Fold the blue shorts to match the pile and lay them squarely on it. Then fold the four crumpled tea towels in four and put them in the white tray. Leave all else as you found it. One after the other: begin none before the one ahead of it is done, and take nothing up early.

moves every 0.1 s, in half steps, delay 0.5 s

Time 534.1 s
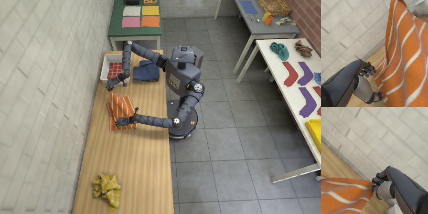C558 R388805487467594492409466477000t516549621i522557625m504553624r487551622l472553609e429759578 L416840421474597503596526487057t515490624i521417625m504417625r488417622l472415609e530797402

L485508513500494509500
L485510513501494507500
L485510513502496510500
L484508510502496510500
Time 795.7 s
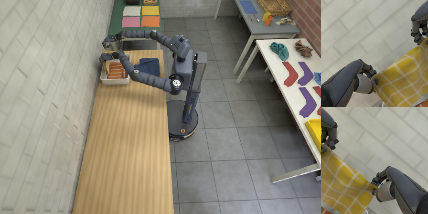C558 R362791614450586491415449487004t510543622i521560626m504563627r487554622l473555609e484771635 L364791564450586505586550494000t518452620i522438626m504443624r488446621l473444609e450760490

R476520499499500502500 L478522500e501536512
R478520500500500504500 L480522499500500504500
R482524500 L485524499
R484526501 L485526499
R485526499499500502500 L487526500501500503500
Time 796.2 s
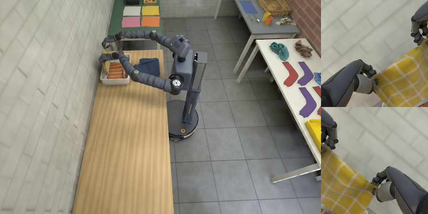C558 R358794614450586490415449487004t510543622i521560626m504563627r487554622l473555609e481773632 L360794564449586506586551494000t518452620i522438626m504443624r488446621l473444609e450766491

R487528500 L489526499
R492528498 L494528499
R496528500 L496528500
R504526500 L506526501501500498500
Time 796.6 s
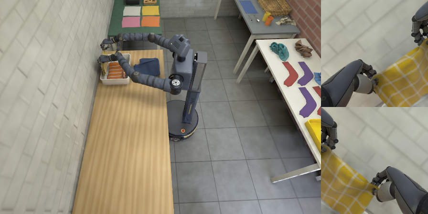C558 R354799614448585490416447487004t510543622i521560626m504563627r487554622l473555609e478776627 L356799564447585506585553494000t519452620i522438626m504443624r488446621l473444609e450770494

R513526500501500498500 L515526501499500497500
R520522501500500496500 L521522499499500497500
R520520501500500496500 L521522499500500496500
R520522501500500496500 L521522499500500496500
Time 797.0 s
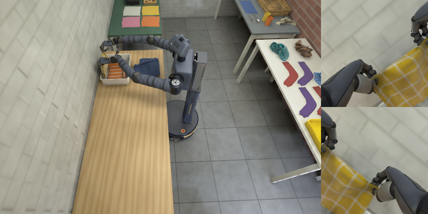C558 R352804614448585490416447487004t510543622i521560626m504563627r487554622l473555609e476780624 L354804564446584506584554494000t519452620i522438626m504443624r488446621l473444609e451774496

R521524499500500496500 L521522502500500496500
R522522500500500496500 L522522500500500496500
R521520502500498496500e514494521 L521520499500500496500
R518516500e512496517 L518516500500500496500
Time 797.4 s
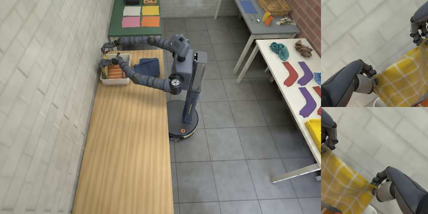C558 R355810614449586490415449487004t510543622i521560626m504563627r487554622l473555609e479781628 L357810564448585506585552494000t519452620i522438626m504443624r488446621l473444609e450776493

R513508500499500497500e512500513 L513510500
R507504499 L506504501
hold
hold
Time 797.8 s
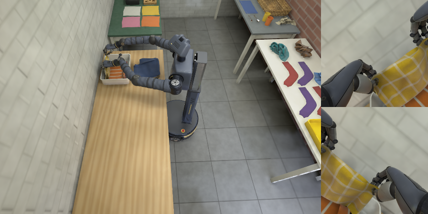C558 R359815614452587490414451487004t510543622i521560626m504563627r487554622l473555609e482782632 L362815564451587506587549494000t518452620i522438626m504443624r488446621l473444609e450779491

hold
hold
hold
R506504501 L505504498501500498500
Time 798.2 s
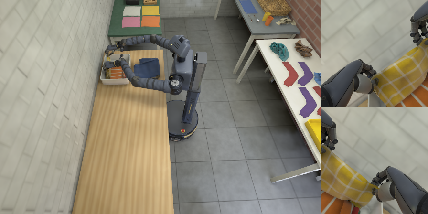C558 R361817614454588490413453487004t510543622i521560626m504563627r487554622l473555609e483782634 L364817565452588506587548494000t518452620i522438626m504443624r488446621l473444609e449779490

R512510499501500498500 L512510499500500496500
R520518501502500496500 L518516500500502496500
R522520500501500494500 L524520501500502496500
R524522501501500494500 L525524499501500494500
R524522501501500494500 L525524499499500493500
R527524500501500494500 L525522499499502493500
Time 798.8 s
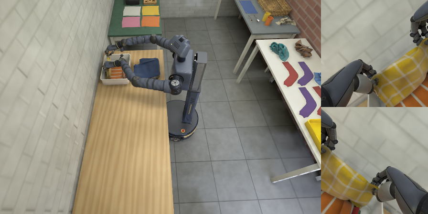C558 R362817614454588490413453487004t510543622i521560626m504563627r487554622l473555609e484782635 L365818564453588506588547494000t518452620i522438626m504443624r488446621l473444609e449780489

R529524501501500494500 L527520500499502493500
R529522501501500494500 L527520500499500493500
R526520502499500493500 L526520502500500491500
R526520502499498493500 L527520500502500492500
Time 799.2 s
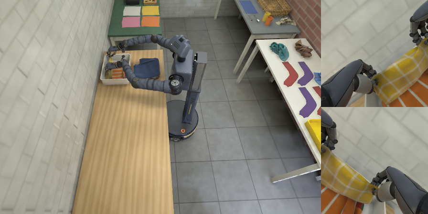C558 R367822614457590491411456486004t510543622i521560626m504563627r487554622l473555609e487782638 L370822565457590507590544494000t518452620i522438626m504443624r488446621l473444609e449782487

R527520500500498491500 L527520500502500492500
R527520500500500491500 L527520500500502491500i498518494
R529518501500500491500 L527520500500502491500
R530518502500500491500 L527518500500500491500
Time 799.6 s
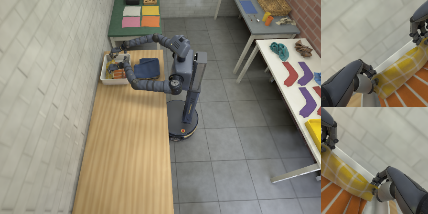C558 R374827615462592491409461486004t510543622i521560626m504563627r487554622l473555609e491783641 L376827565462592506592538493000t518452620i522438626m504443624r488446621l473444609e449784485

R529516501500498491500 L529516501500500491500t500483492r500501500
R529516501501498489500e511492510 L529514501501502489500i500518493
R530516502501500489500 L527514500499502488500
R531512500501500489500m501488495 L528514498499500488500m500505497l500501500
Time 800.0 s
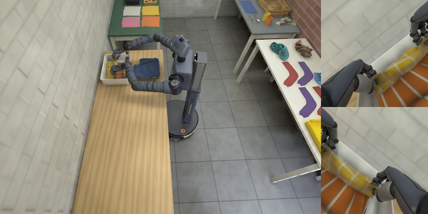C558 R380832615468594491407467485004t510543622i521559626m504563627r487554622l473555609e494784644 L382832565468595507594532492000t518453621i521438626m504443624r488446621l473444609e449786483

R531512500499500488500 L531512500501500489500i499519493m500506497
R531508500499498488500i499484494 L530510502501502489500
R531506500500498491500 L530508502500502491500
R526504502501500494500 L526504502499500493500t500482491r500501500
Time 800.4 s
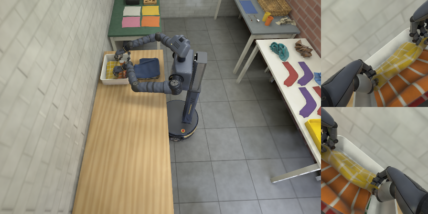C558 R385835615474596491405473484004t510543622i521559626m504563627r487554622l473555609e497783646 L388835565474596508596526492000t518452621i521438626m504443624r488446621l473444609e449788482

R520502501500500496500m500488495 L520502501500500496500e498494499
R511500501 L511500501
Rr500499500
L501500498
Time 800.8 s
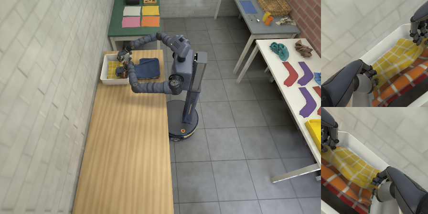C558 R392838615482598491403481484004t510542622i522559626m504563627r487554622l473555609e500782649 L394838565482598508598519491000t519452621i522439626m504444624r488447621l473445609e449789481

hold
hold
R505500498501500503500 L504500500499500502500
R508500497500500504500 L509500500500500504500
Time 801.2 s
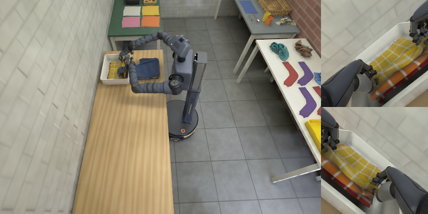C558 R396838616485598491403483484004t510542622i522559626m504562627r487553622l473555609e502782650 L398838566484598508598516491000t519452621i523438626m504444624r488448621l473445609e449789480

R512502499 L511502501500498504500
R510500498500500504500 L509502500500498504500t500483491m501505498
R506498501t507516493i498488495m501490496r500501500l500501500 L506500501t499489495i498515495m501503499r500498500l499499500
R504498500500500500500t505502499i499496498m500495498r500505500l500506501 L504498500t497504500i498507497m501499500r500494500l499494500
R503498499t505492502i499501500m500498499r500508500l500507500 Lt496514503i498501499m500495501r500491500l500494500
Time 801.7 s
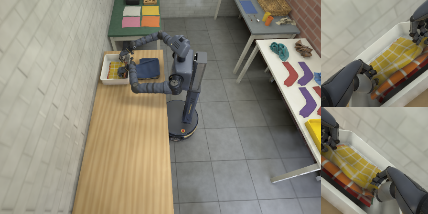C558 R397838615483598491403482484004t510542622i522559626m504562627r487553622l473555609e503782650 L399838566483598508598518491000t519452621i523438626m504444624r488448621l473445609e449789480

R503498499t504491502i500502500m500500499r500507500l500507500 L503496499t496515503l500493500
R502496501t503489501i500506500m500503499r500507500l500507500 L503496499t497517503i500495500m500492501r500493500l500493500
R502496501i500504500r500503500l500504500 L503496499t499508501i500496500m500496500l500495500
R503496499t500494500i500506500m500505500r500506500l500506500 Lt500506500i500494500m500495500r500494500l500494500
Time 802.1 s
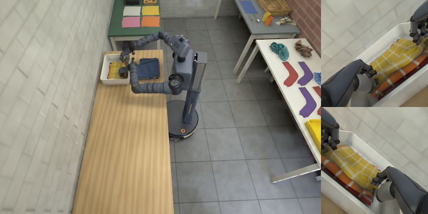C558 R398838615481598491403480484006t512540623i521559625m504561626r487556622l472558609e504782651 L400838566481598508598520492000t518455621i522439626m504443624r488444621l472442609e449789480

R503498499499500497500t500498500i500503500r500504500 L502498501501500498500t501502500i500497500r500497500
R503498499t500496500i500505500m500505500r500506500l500506500 L502498501t501505500i500494500m500495500r500495500l500494500
R503498499t500497500i500503500 L503496499t500503500i500497500l500496500
R503496499t500494500i500505500m500506500r500506500l500506500 L503496499t500506500i500494500m500494500r500494500l500494500
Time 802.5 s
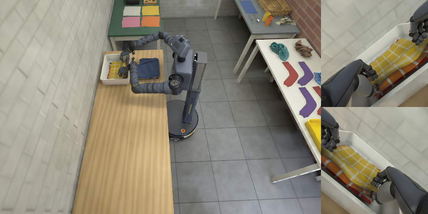C558 R398838615482598491403480484020t515529624i521564625m504563625r487563622l472565609e505782652 L401838566481598508598520492019t514471625i521437625m504436625r488436621l472435609e449789480

Ri500504500m500504500
R502498501t500497500
hold
hold
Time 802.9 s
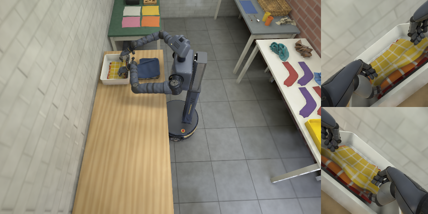C558 R399837615483598491403481484029t515525624i521569625m504568625r487569622l472571609e505782652 L401837566482598508598519492028t515475624i521431625m504432625r488431621l472429609e449789480

hold
hold
R500490500501500498500t500497500i500503500m500503500r500502500l500503500 L502488501499500497500t500503500i500497500m500497500r500497500l500497500
R500478500501498498500t500496500m500504500r500503500l500504500 L502478501499502497500t500504500i500496500m500496500r500496500l500496500
R499466497503494499500t500490500i500510500m500510500r500510500l501508500 L500466500497506496500t500510500i500490500m500490500r500490500l501492500
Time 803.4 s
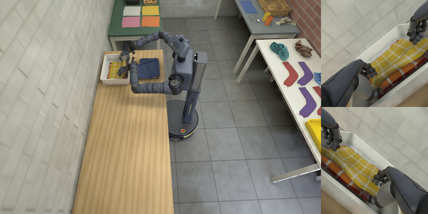C558 R399837615483598491403481484036t515521624i521573625m504572625r487573622l472575609e505781652 L401837566482598508598519492036t515479624i521427625m504427625r488427621l472425609e449789480

R497464496506488496500 L498464499493512496500
R494468495511480496500e487480494 L494466504488520496500l500495500
R495476493514474498500l500503500e484484492 L492476507487526498500l500497500
R495486493513470500500l499502500e484490492 L494486508487530498500
R495492493511468501500e485500490 L495492506487532498500l500499500e497482492
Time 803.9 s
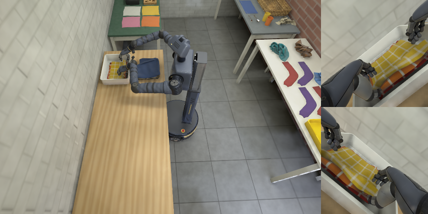C558 R399833615484598491403482482045t515517624i521577626m504577625r487577622l472579609e505780652 L401833566484598507598517490045t515483624i521423625m504423625r488422621l472421609e448787480

R495494493509468500500 L496496504491532500500
R497498492507468499500 L496496504496534500500
R498500495504466500500 L497502505496534498500
R496500494503466499500 L496500504496534498500
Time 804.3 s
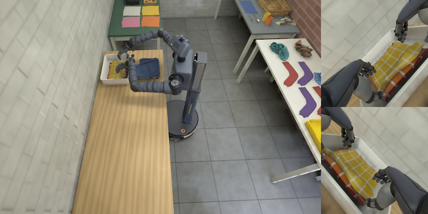C558 R398828614486599498409487460057t515511624i521583625m504583625r487583622l473585609e502777650 L400828567487599500594513468057t515489624i521417625m504417625r488417621l473415609e448782479

R496502494503466499500 L497500505496534498500
R498502495505466498500 L497500505496534498500
R499500493505466498500 L497500505498532499500
R497500492504466500500 L497500505498532499500
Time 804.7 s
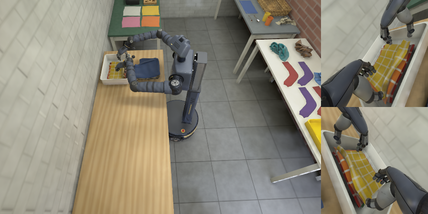C558 R398827613486599499420489441057t515511624i521583625m504583625r487583622l472585609e499779648 L399827568487599499585511448057t515489624i521417625m504417625r488417621l473415609e447780477

R496502494504466500500 L497502505496534498500
R498502495505466498500 L497502505496534500500e500496504
R499504493505468498500 L497502505496534500500
R497502492503468499500 L499502506496534498500
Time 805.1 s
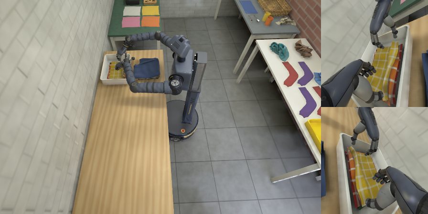C558 R397827612488599499437492423057t515511624i521583625m504583625r487583622l472585609e494781644 L399827569488599500569508428057t515489624i521417625m504417625r488417621l473415609e447781475

R499504493503466499500 L499504506496534498500
R498504495505466498500 L497506505496534498500
R498504495505466498500 L500506504496534498500
R499504493505468498500 L502506505496534498500
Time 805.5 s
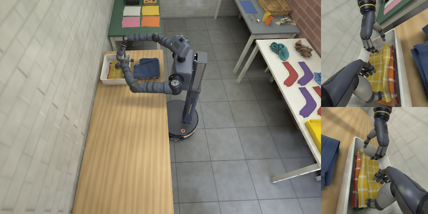C558 R397828610488599499458495409057t515511624i521583625m504583625r487583622l472585609e487782638 L398828570488599499549505413057t515489624i521417625m504417625r488417621l473415609e447781476

R499504493504474500500 L498504504497526501500
R500504496503482499500 L500504504497518501500
R501502498501490498500 L502502501498510499500
hold
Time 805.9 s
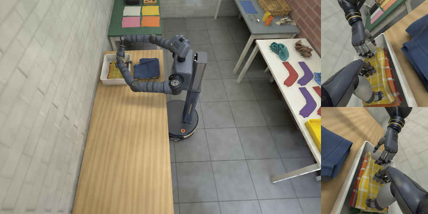C558 R396829609489599499485498401057t515511624i521583625m504583625r487583622l472585609e480781629 L398829572490600500523502403057t515489624i521417625m504417625r488417621l473415609e448783481

hold
hold
R500504500 L500504500
R497510501 L500508500499500502500
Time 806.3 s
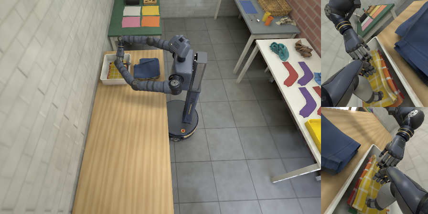C558 R396830608490599499497499400057t515511624i521583625m504583625r487583622l472585609e475780622 L398830573490600499511500401057t515489624i521417625m504417625r488417621l473415609e449784485

R497518501501500503500 L503514499
R500524500 L503518499
R504524502 L505520498502500501500
R506522501 L509520500
R509522500 L512522499
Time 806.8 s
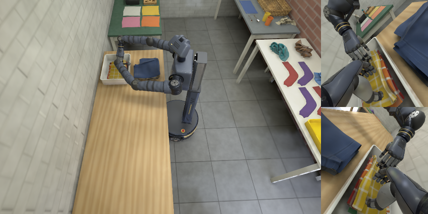C558 R396831608490600500497499400057t515511624i521583625m504583625r487583622l472585609e474780621 L398831573490599499511500401057t515489624i521417625m504417625r488417621l473415609e449784485

R513522500e513504522 L513520502
R515520501e517506524 L513520502e499504493
R517518502 L513522500
R516520499 L513520500
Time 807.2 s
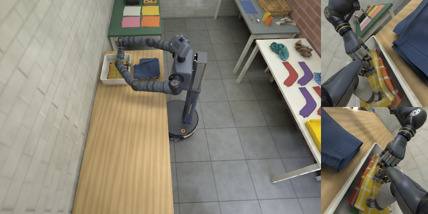C558 R396835608489599500497500400057t515511624i521583625m504583625r487583622l472585609e475783622 L399834572489599500511501401057t515489624i521417625m504417625r488417621l473415609e449787483

R513518500 L512522499
R511516501 L509518500
R509510500 L507512499
R504506500
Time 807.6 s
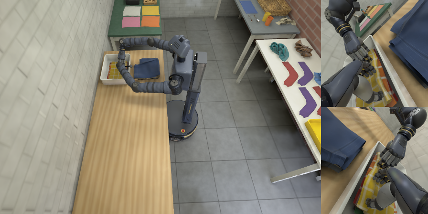C558 R399840608489599500497500400057t515511624i521583625m504583625r487583622l472585609e479785627 L402839573489599500511501401057t515489624i521417625m504417625r488417621l473415609e449789482

L500502500
hold
hold
hold
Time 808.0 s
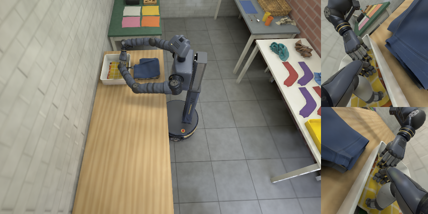C558 R402843608489599500497500400057t515511624i521583625m504583625r487583622l472585609e481787630 L404843573489599500511501401057t515489624i521417625m504417625r488417621l473415609e449791481

hold
Lm500501500
hold
R500502500 L500502500
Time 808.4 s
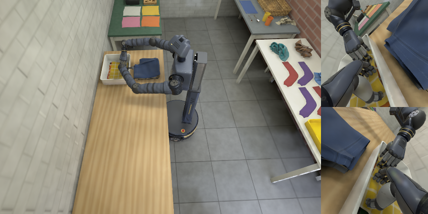C558 R402844608489599500497500400057t515511624i521583625m504583625r487583622l472585609e481787630 L404843573489599500511501401057t515489624i521417625m504417625r488417621l473415609e450791481

hold
R500502500
R500504500 L500502500
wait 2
L501502498
R500502500i500499500 L501504498
R498504499
hold
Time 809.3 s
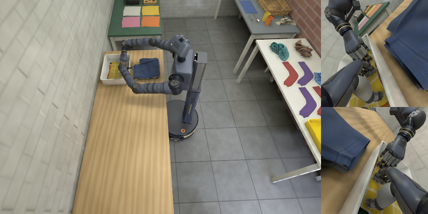C558 R402844608489599500497500400057t515511624i521583625m504583625r487583622l472585609e481788630 L404843573489599500511501401057t515489624i521417625m504417625r488417621l473415609e450791481

L500502500
hold
R500502500
L498502499
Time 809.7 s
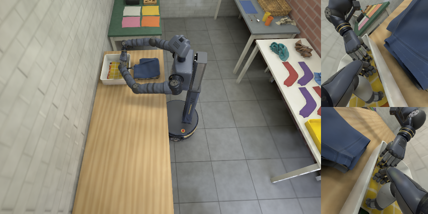C558 R402844608489599500497500400057t515511624i521583625m504583625r487583622l472585609e481788630 L404844573489599500511501401057t515489624i521417625m504417625r488417621l473415609e450792481

hold
Ri499500499
Li500501501
R499502502 L500502500
R499504502 L500504500
R500506500i500500501 L500508500i500501500
R500508500 L498508499
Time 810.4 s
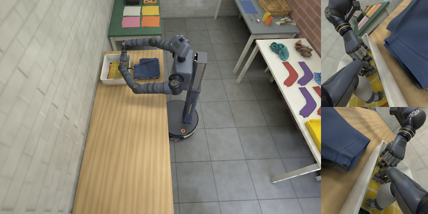C558 R402845608489599500497500400057t515511624i520583625m504583625r487583622l472585609e481788630 L404844573489599500511501401057t515489624i521417625m504417625r488417621l473415609e450792481

Ri501500501 L498506499i500500499m500500499
R498506499t500499500 L497506501
R498506499 L497506501
hold
L500502500m500500501
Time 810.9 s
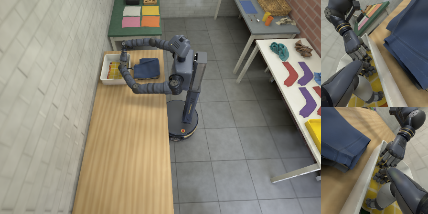C558 R402846608489599500497500400057t515511624i520583625m504583625r487583622l472585609e481788629 L404845573489599500511501401057t515489624i521418626m504417625r488417621l473415609e450792481

L500504500
hold
R498506499 L498504499m500501501
Ri500499500 L498504499
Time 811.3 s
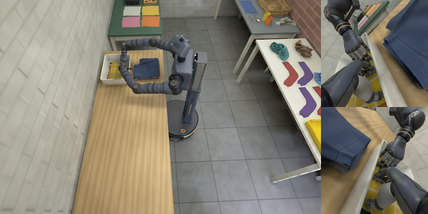C558 R402846608489599500497500400058t515511624i521583626m504583625r487583622l472585609e481789629 L404846573489599500511501401057t515489624i521417625m504417624r488417621l473415609e450793481

hold
hold
Rm501501500
Lm499501499
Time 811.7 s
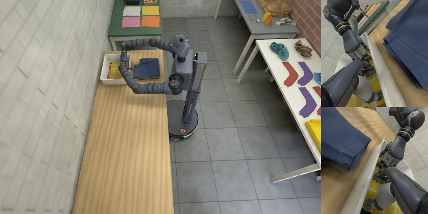C558 R402846608489599500497500400058t515510624i521583626m504583625r487583622l472585609e481789629 L404846573489599500511501401057t515489624i521417625m504416626r488416621l473415609e450793481

Lt501500500
hold
R499496502 L500496500m500501500
R499486502m499499500 L500484500t500501500
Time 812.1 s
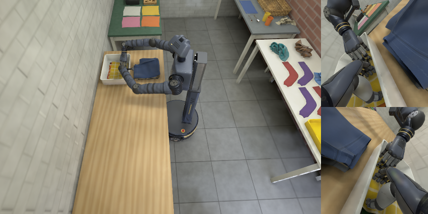C558 R402847608489599500497500400058t515510624i521583626m505584625r487583622l472585609e481789629 L404847573489599500511501401057t515489624i521417625m504417625r488416621l473415609e450793481

R500472500 L497470501
R500458500501502498500 L499456502
R500450500499502497500 L501446503
R500446500499500497500 L500442500499500497500m500499500
R500444500500498496500t500501500 L498444499500500496500
R498444499500500496500 L497444501500500496500
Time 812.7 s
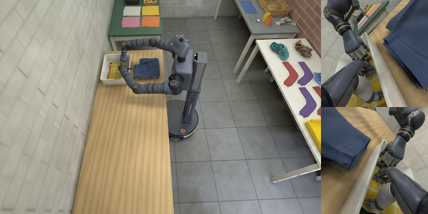C558 R402845608489599500497500400058t515510624i521583626m504583625r487583622l472585609e481788630 L404844573489599500511501401057t515489624i521417625m504417625r488416621l473415609e450791481

R496444498500500496500 L498446499500500496500
R498444499500500496500 L497444501500500496500e497464505
R498446499500500496500e488466487 L496446500500500496500
R496446498500500496500 L496446500500500496500
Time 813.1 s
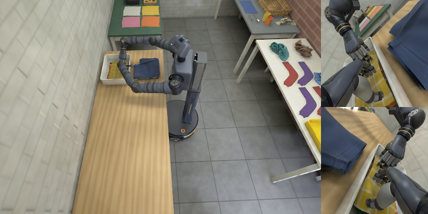C558 R402834608491600500497499400058t515510624i521582626m504583625r487583622l472585609e480783630 L403833573490600499511500401057t515490624i521417625m504417625r488416621l473415609e449786481

R496448500500500496500 L496452500
R498462499 L498464499499500497500
R498474499501500498500 L498476499
hold
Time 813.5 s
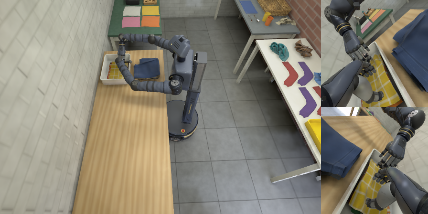C558 R401821608494600500497499400057t515511624i521582626m504583625r487583622l472585609e478776628 L403820573494600499511500401058t515490624i521417625m504417625r488416621l473415609e448779483

hold
hold
hold
hold
